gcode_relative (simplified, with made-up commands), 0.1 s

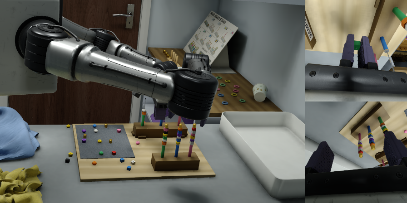R 491 -199 247, 1 0 -100, -70 71 0, 94. L 517 43 136, 1 0 -100, 24 97 0, 12. Base. Camera -179 -1295 831, 41 82 -39, 91 -40 11

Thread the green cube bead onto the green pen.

T2 G91 G1 X-4.0 Y13.6 Z16.7 A0.0 B0.1 C0.9 S7.7
